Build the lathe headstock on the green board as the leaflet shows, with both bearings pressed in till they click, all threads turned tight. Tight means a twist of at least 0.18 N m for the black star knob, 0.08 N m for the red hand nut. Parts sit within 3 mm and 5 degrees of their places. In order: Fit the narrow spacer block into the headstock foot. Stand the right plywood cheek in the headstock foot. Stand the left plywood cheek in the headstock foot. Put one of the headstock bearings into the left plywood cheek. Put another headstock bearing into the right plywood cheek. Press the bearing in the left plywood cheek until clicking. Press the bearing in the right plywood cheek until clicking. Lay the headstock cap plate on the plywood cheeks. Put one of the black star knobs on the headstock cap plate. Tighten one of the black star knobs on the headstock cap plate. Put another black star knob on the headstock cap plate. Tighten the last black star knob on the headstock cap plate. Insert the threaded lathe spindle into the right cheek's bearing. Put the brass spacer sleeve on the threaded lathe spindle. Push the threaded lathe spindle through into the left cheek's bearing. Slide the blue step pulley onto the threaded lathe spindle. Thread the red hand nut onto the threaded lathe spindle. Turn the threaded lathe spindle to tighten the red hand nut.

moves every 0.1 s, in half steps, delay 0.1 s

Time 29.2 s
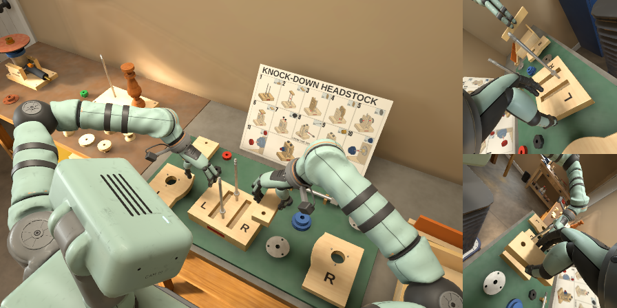C547 R519671368500600500413500550037t513515604i521565605m506565605e580650302 L474696406500600500405500531054t513494605i520427606m506427605e383635400

R440458562 L444440528501432498500
R441464560502502501500 L447452525504438497500
R444482559502504501500 L466456514521464490500
R447498556 L487454503538492483500
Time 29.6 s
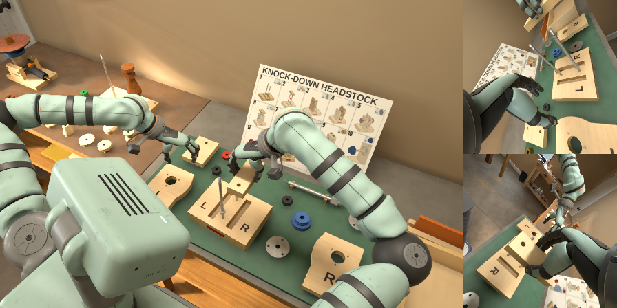C547 R506663382500600499414500551037t513515604i521565605m506565605e569644319 L462683412501600502402502482054t513494605i520427606m506427605e369625389

R455510545 L504452493549514478500
R467516530 L511452488557528475500
R484510514 L512452486562532475500
L513452488562530475500
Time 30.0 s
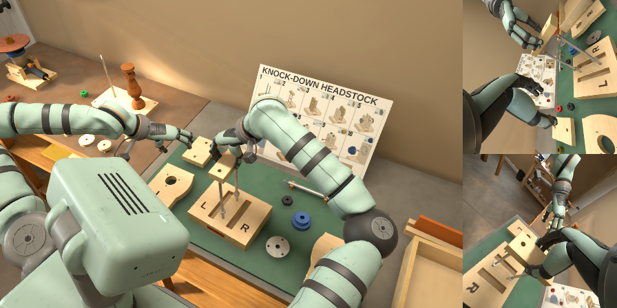C547 R496665392500600499415500552037t513515604i521565605m506565605e560644329 L461674414516594531403520488054t513494605i520427606m506427605e360627382

R502496496 L512456490562530475500
L511464492559530476500
L510474494547528481500
Rt501521495 L507484495538524486500
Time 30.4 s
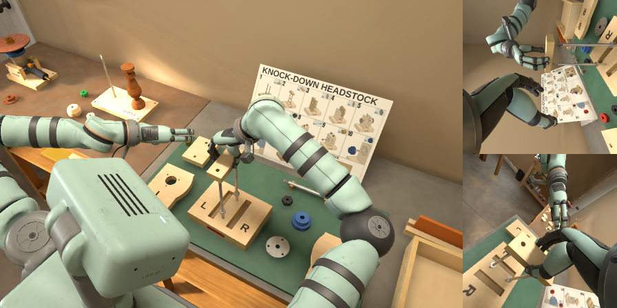C547 R495666393500600500415500552037t513515604i521565605m506565605e560645329 L464664413542566563409535523054t513494605i520427606m506427605e354630378

L506488496536520487500
L502500501529524496500
L497518505516530513500
L492528512511534523500
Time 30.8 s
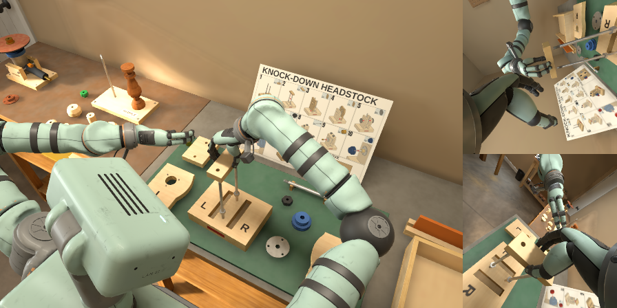C547 R495666393500600500415499552037t513515604i521565605m506565605e560645329 L466661412561541568421532552054t513494605i520427606m506427605e352635378

L487538518507540530500
L482550522503548539500
L482556522502552546500
L485558521500552549500
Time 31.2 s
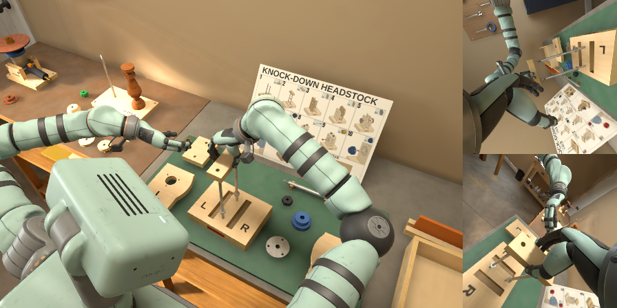C547 R495666393500600500415500552037t513515604i521565605m506565605e560645329 L464670416569553550436512576054t513494605i520427606m506427605e354646383

L486558520502552550500
L486558520502552550500
L486558520502552550500
L488558519502552550500
